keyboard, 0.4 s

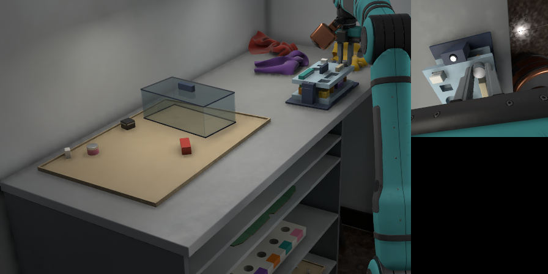R 442 638 1985, 0 100 0, 83 0 -56, 21. Base. Camera 735, -2 41 91, 100 6 0

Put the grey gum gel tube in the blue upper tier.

> x5
